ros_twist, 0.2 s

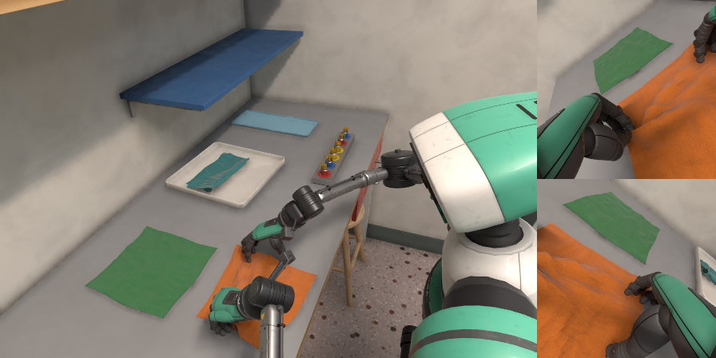R 533 -111 16, -1 11 -99, 100 5 0, 84, tips 15 0 124, 21 93 126, 4 104 125, -13 94 122, -27 94 107. L 514 90 35, 4 -11 -99, -100 8 -5, 0, tips 14 -52 119, 22 -59 125, 4 -56 125, -12 -52 122, -28 -54 109. Base. Camera 213 526 760, 35 -75 -56, -92 -40 -5

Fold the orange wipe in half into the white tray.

right_twist: {linear: {x: 0.005, y: -0.002, z: -0.002}, angular: {x: 0.00, y: 0.00, z: 0.00}}
right_gripper: {position: 0.096}
right_thumb: {thumb_x: 0.000, thumb_y: -0.007, thumb_z: 0.000}
right_index: {index_x: 0.000, index_y: 0.005, index_z: 0.000}
right_middle: {middle_x: 0.000, middle_y: 0.000, middle_z: 0.000}
right_ring: {ring_x: 0.000, ring_y: 0.005, ring_z: 0.000}
right_little: {little_x: 0.000, little_y: 0.000, little_z: 0.000}
left_twist: {linear: {x: 0.000, y: 0.000, z: 0.000}, angular: {x: 0.00, y: 0.00, z: 0.00}}
left_gripper: {position: 0.000}
left_thumb: {thumb_x: 0.000, thumb_y: 0.000, thumb_z: 0.000}
left_index: {index_x: 0.000, index_y: 0.000, index_z: 0.000}
left_middle: {middle_x: 0.000, middle_y: 0.000, middle_z: 0.000}
left_ring: {ring_x: 0.000, ring_y: 0.000, ring_z: 0.000}
left_little: {little_x: 0.000, little_y: 0.000, little_z: 0.000}
cmd_vel: {linear: {x: 0.000, y: 0.000}, angular: {z: 0.00}}
